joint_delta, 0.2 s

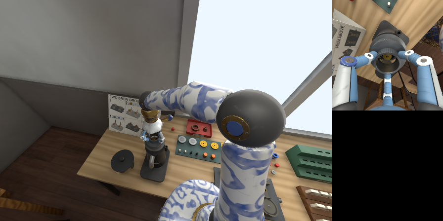R joints -21 19 33 107 -13 57 -125, 344 313 291, 1 0 -100, -100 -8 -1, 53, tips 0 -34 146, 30 17 146, -29 17 146. Torso joints 579. Base. Camera 19 170 845, 68 16 -71, 23 -97 0

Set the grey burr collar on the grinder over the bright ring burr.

R497505499502497494504485t500521492i474483487m525484488
